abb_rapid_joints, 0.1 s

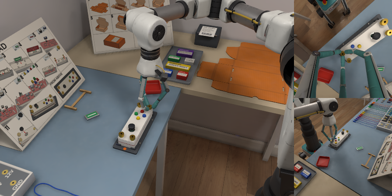R joints 95 44 -87 109 -91 92 -139, 482 -115 851, 0 0 -100, 91 40 0, 14, tips 0 -14 198, 10 7 199, -12 6 199. Torso joints 256. Base. Camera 197 564 1470, 31 -72 -62, -92 -40 1
MoveAbsJ [94.6,44.2,-86.7,108.6,-91.3,92.0,-139.5], vmax, fine, tool0;
g_MoveTo 13.7;
Set_thumb [0.0,-13.8,198.5];
Set_index [10.2,6.9,198.5];
Set_middle [-12.1,6.2,198.9];
Set_torso [255.6];
Set_base [0.0,0.0,0.0];

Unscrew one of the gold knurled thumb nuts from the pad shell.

MoveAbsJ [94.5,44.2,-86.2,108.6,-91.2,92.4,-126.2], vmax, fine, tool0;
g_MoveTo 16.0;
Set_thumb [0.0,-14.3,198.4];
Set_index [11.6,6.9,198.3];
Set_middle [-13.1,7.2,198.9];
Set_base [-0.1,0.0,0.0];
